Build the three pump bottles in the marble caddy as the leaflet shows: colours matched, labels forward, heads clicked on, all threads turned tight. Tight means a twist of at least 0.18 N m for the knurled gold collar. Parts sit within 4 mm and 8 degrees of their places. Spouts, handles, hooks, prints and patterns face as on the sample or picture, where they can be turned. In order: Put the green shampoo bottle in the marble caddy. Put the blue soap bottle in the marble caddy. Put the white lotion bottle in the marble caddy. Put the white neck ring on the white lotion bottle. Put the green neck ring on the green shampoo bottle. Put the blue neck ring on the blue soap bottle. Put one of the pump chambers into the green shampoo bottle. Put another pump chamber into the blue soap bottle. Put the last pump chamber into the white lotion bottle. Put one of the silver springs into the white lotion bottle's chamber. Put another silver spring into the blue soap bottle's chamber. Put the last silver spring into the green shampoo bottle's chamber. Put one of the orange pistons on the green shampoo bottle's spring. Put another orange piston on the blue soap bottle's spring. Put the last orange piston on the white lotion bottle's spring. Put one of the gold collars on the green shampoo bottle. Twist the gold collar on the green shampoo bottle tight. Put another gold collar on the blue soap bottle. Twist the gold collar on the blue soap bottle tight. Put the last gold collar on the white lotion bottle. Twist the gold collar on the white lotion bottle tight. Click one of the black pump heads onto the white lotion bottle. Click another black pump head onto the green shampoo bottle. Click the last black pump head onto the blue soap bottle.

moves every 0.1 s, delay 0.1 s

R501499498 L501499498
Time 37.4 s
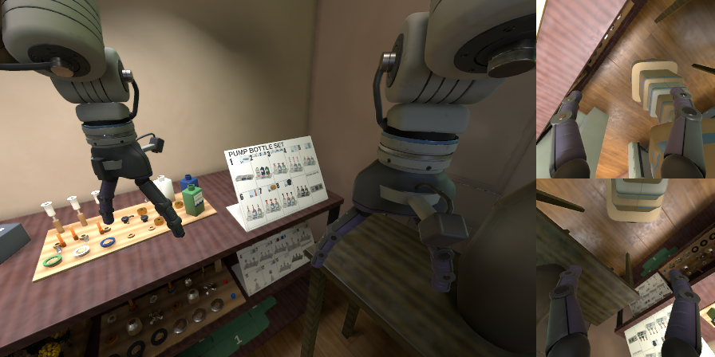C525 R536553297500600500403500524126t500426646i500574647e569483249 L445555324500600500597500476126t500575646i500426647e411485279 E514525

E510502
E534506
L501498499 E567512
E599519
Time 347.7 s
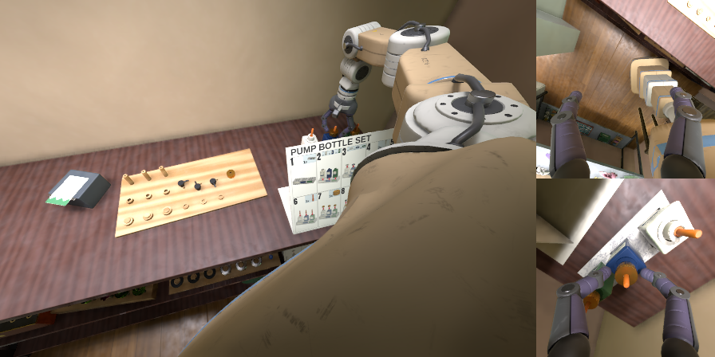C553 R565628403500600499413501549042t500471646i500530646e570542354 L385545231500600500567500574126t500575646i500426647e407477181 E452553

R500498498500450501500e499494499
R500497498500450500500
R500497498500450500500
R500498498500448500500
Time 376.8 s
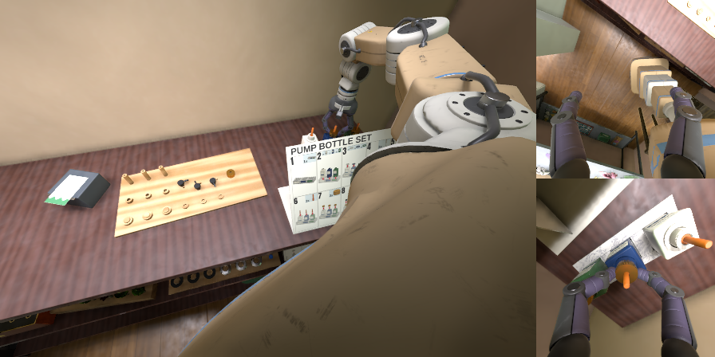C553 R565629403501600499410501544024t500480645i500522646e570540354 L385544231500600500567500574126t500575646i500426647e407477181 E452553

R500498497500510500500t500535480
R500498497501513500500
R500498498501514500500
R500498498500515500500
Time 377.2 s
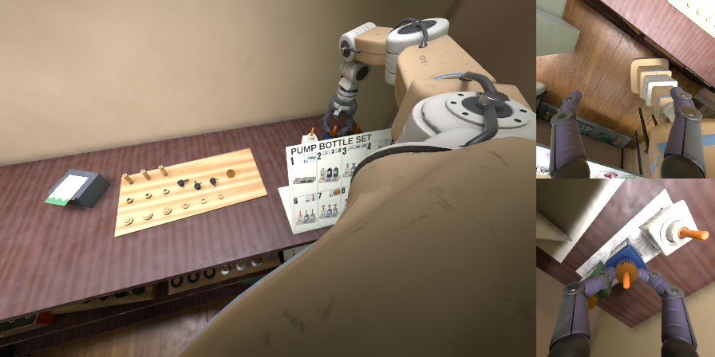C553 R565629403500600499418501557024t500480645i500522646e571540354 L385544231500600500567500574126t500575646i500426647e407477181 E452553

R500498498500515500500
R500498498500514500500
R500498497500514500500
R499498497500515500500
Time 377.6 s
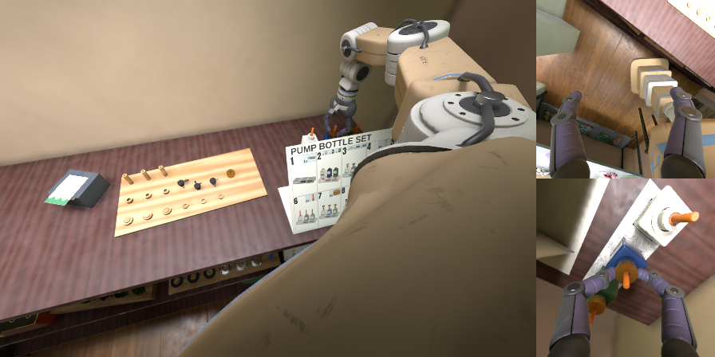C553 R565629403500600499432501573024t500480645i500522646e570540354 L385544231500600500567500574126t500575646i500426647e407477181 E452553

R500498498500515500500
R500498498500514500500e496499502
R500498498500512499500
R500498498500509499500
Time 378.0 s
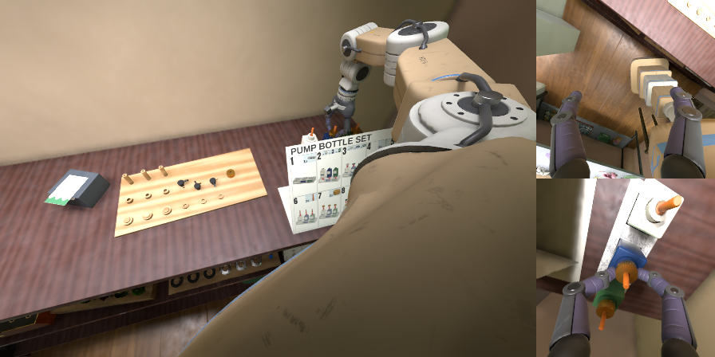C553 R565629403500600499449501586024t500480645i500522646e570540354 L385544231500600500567500574126t500575646i500426647e407477181 E452553

R500498498500499500500
hold
hold
hold
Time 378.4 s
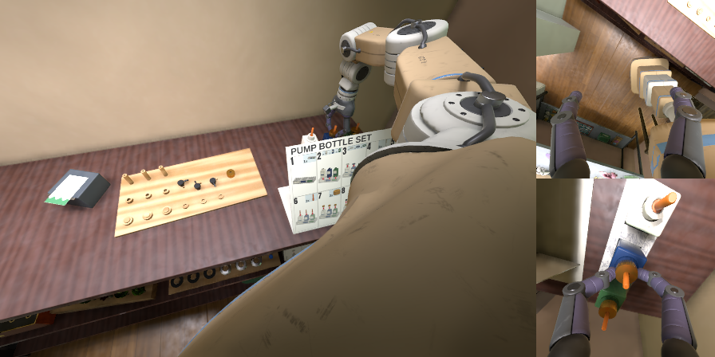C553 R565629403500600499451501587024t500480645i500521646e570540354 L385544231500600500567500574126t500575646i500426647e407477181 E452553

hold
Rt500529485i500455473
Rt500512496i500481493
Rt500499500i500501500
Rt500497500i500503500
Rt500496500i500504500
Rt500493500i500506500
Rt500493500
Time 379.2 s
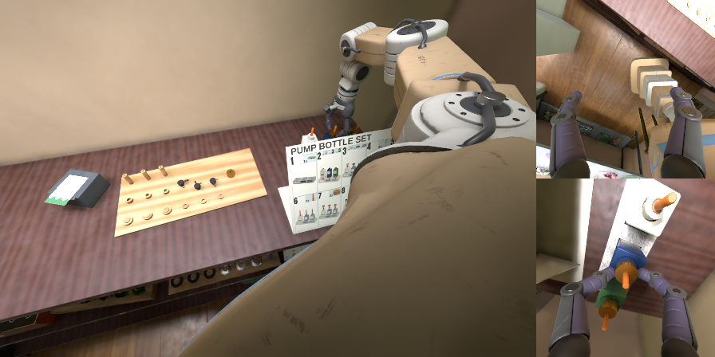C553 R565629403500600499452501588031t500477645i500525646e570540354 L385544231500600500567500574126t500575646i500426647e407477181 E452553

Rt500496501i500503500
hold
hold
R500491498t500491500i500509500
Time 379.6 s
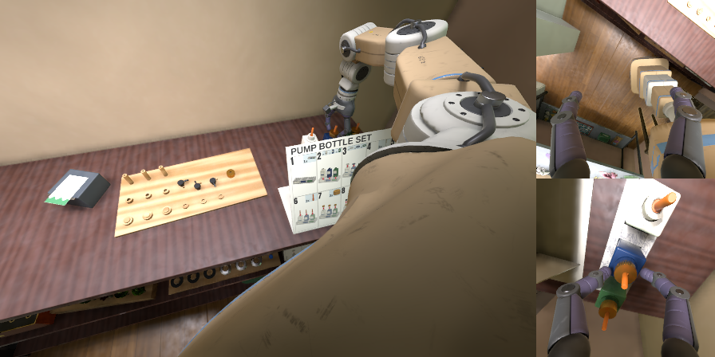C553 R565629403500600499452501588041t500471646i500529646e570540354 L385544231500600500567500574126t500575646i500426647e407477181 E452553

R500485498
R500482497
R500483497
R500489497
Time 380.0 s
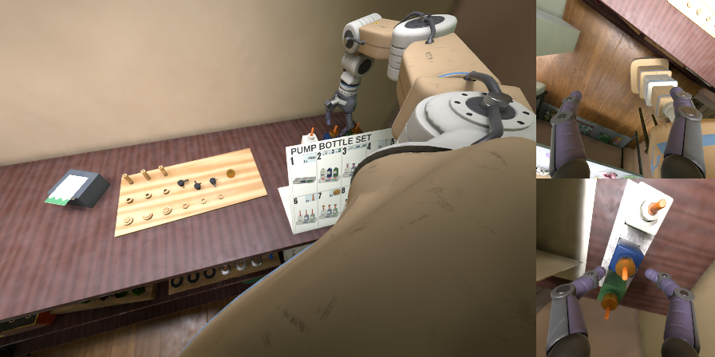C553 R565624403500600499452501588058t500462646i500537646e571538354 L385544231500600500567500574126t500575646i500426647e407477181 E452553

hold
R500498498
hold
B501501500
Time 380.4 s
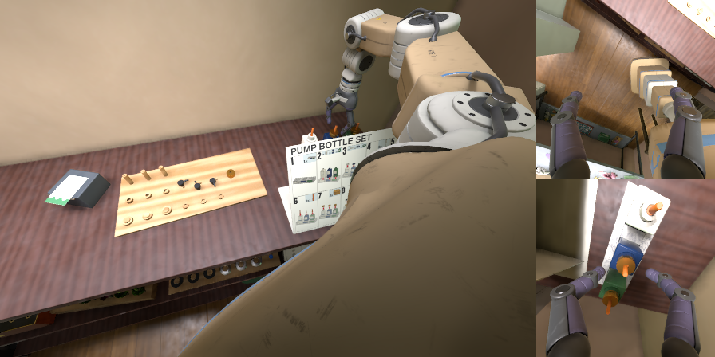C553 R565622403500600499452501588059t500462646i500538646e571537353 L385544231500600500567500574126t500575646i500426647e407477181 E452553

B505508501
B513520504
B521532506
B526540507
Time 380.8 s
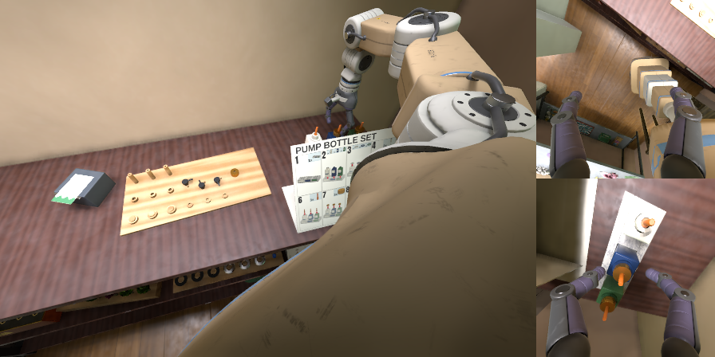C554 R564623403500600499452501588059t500462646i500538646e571537353 L384544231500600500567501574126t500575646i500426647e407477181 E452553

B527542508
B526540508
B521532506
B512518503
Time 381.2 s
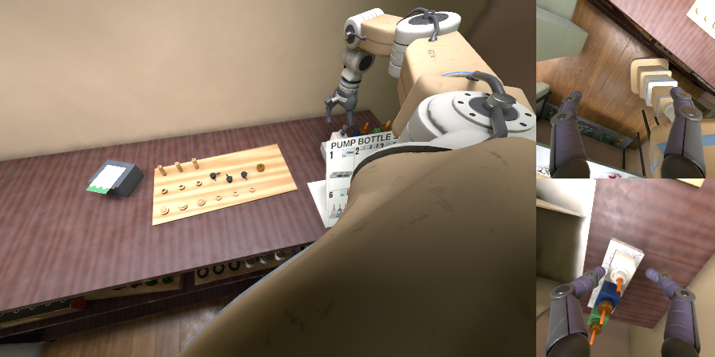C553 R566622403501600499452501588059t500462646i500538646e575537354 L385545232501600500567500574126t500575646i500426647e411477182 E452553

hold
hold
hold
hold
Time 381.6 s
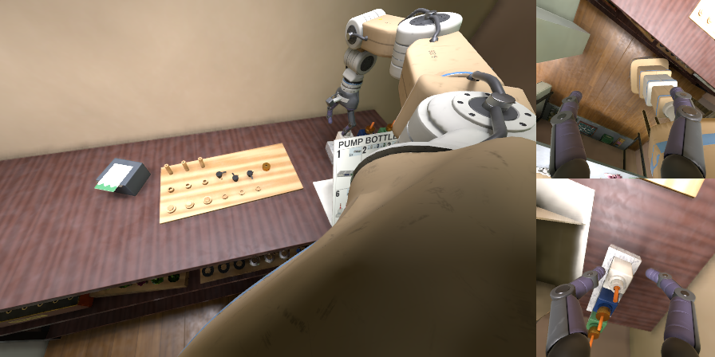C553 R566622403500600499452501588059t500462646i500538646e571537353 L386544231500600500567500574126t500575646i500426647e407477180 E452553

hold
hold
hold
hold
